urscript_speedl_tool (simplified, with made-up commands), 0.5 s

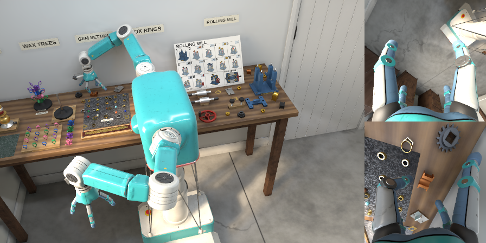R -622 1195 1674, 0 100 0, 32 0 95, 68, tips 0 -41 123, 92 0 112, 0 40 123, -92 0 112. L -380 1025 683, -1 100 0, -21 0 98, 126, tips 0 73 123, 73 0 123, 0 -73 123, -73 0 123. Base. Camera 1252, -3 67 74, 100 5 0

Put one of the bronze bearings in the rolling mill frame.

right: speedl(in_tool([0.008, -0.007, 0.082, 0.01, -0.02, -0.03]), a=5)
right: rq_move(144)
right: set_thumb([0.000, 0.015, -0.001])
right: set_index([0.000, 0.000, 0.000])
right: set_middle([0.000, -0.015, -0.001])
right: set_ring([0.000, 0.000, 0.000])
left: speedl(in_tool([0.000, 0.000, 0.000, 0.00, 0.00, 0.00]), a=5)
left: rq_move(0)
left: set_thumb([0.000, 0.000, 0.000])
left: set_index([0.000, 0.000, 0.000])
left: set_middle([0.000, 0.000, 0.000])
left: set_ring([0.000, 0.000, 0.000])
set_base([0.000, 0.000, 0.000])
